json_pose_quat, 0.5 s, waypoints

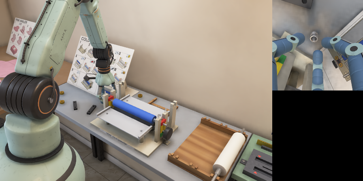R 407 169 45, 0 0 -100, 98 17 0, 26, tips 0 -32 147, 14 8 147, -13 8 147. Base. Camera -254 -571 644, 67 55 -49, 63 -77 0
{"arm": {"position": [0.407, 0.169, 0.045], "rotation": [0.001, -0.643, -0.766, 0.001], "gripper": 0.026, "thumb": [0.000, -0.032, 0.147], "index": [0.014, 0.008, 0.147], "middle": [-0.013, 0.008, 0.147]}, "base": [0.000, 0.000, 0.000]}

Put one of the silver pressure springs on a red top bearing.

{"arm": {"position": [0.407, 0.169, 0.024], "rotation": [0.001, -0.639, -0.769, 0.002], "thumb": [0.000, -0.033, 0.147]}}
